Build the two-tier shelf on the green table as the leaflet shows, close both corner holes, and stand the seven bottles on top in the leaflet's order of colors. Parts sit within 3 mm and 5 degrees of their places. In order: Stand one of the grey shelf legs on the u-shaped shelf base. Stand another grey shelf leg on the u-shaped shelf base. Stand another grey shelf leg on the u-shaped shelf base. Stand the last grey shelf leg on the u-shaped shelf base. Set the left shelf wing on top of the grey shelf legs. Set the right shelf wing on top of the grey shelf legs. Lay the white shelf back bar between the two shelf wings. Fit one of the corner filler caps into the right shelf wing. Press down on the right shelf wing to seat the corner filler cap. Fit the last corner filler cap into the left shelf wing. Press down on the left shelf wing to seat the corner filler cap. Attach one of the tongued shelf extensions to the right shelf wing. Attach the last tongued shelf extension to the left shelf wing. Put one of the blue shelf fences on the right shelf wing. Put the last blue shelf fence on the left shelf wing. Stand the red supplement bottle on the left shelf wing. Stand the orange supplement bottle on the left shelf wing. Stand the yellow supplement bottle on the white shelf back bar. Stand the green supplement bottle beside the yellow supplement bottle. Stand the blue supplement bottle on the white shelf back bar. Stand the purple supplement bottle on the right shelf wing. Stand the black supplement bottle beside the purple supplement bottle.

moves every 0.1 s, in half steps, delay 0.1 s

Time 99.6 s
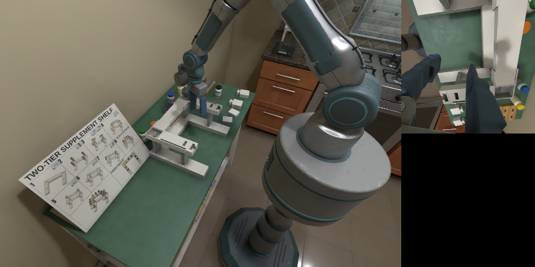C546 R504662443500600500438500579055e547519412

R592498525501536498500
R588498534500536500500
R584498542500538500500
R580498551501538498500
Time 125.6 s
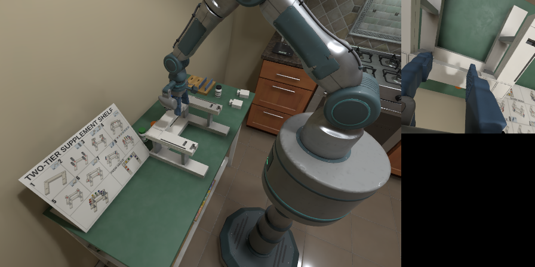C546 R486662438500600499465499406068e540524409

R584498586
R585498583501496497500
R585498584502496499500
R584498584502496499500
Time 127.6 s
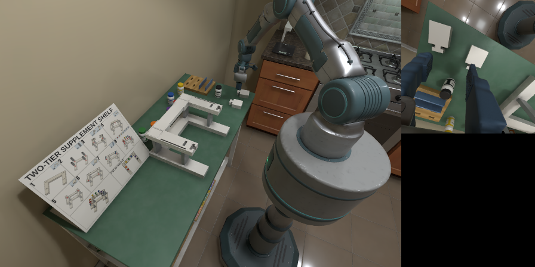C546 R569685524500600499478499403068e587554461

R559546558
R537548537
R518544516502500500500
R505526503
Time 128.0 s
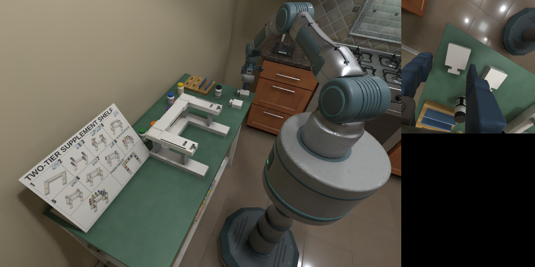C546 R579695535500600499479499402068e592568465

R502508498
R502496498
hold
hold
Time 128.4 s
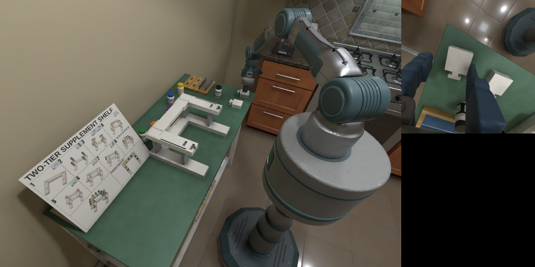C546 R579698535500600500479500402068e592569465

hold
R499496496
R499496494
hold
hold
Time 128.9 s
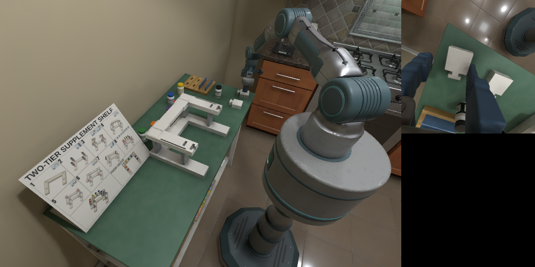C546 R579698535500600500479500402068e592569465

hold
R500514492
R499532488
R499544488
R501540494500500502500
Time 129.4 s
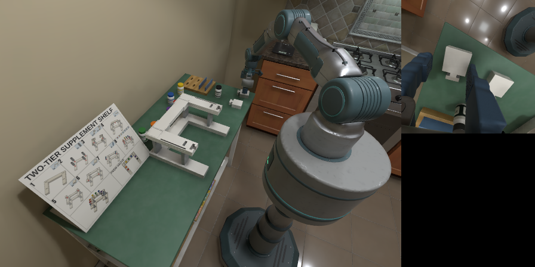C546 R579702534500600500479500402068e591573466

R502530498
R502518502
R502508502500500500500
hold
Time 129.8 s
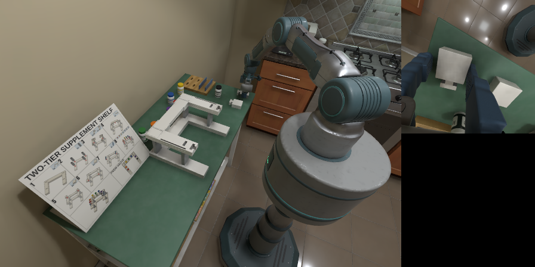C546 R579709534500600500479500402068e592578466

R502496498
R501496496500500500460
R502496498500500500460
R502496498500500500460
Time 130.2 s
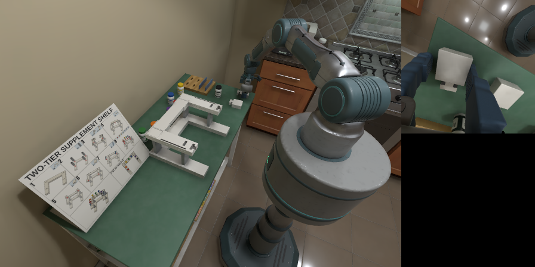C546 R579709534500600499479499402068e592579466

R502496498500500500460
R502496498500500500490
R500496498502500500490
R500496498502500500490
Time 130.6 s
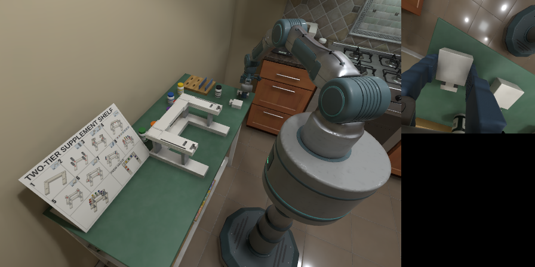C546 R579709534500600499479499402057e592579466

hold
hold
hold
hold
R500470492
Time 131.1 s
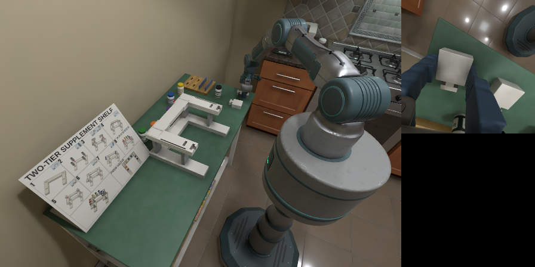C546 R579709534500600500479500402057e592579466

R494444483
R481426459500502500500
R468430429498504500500
R459434413498506500500
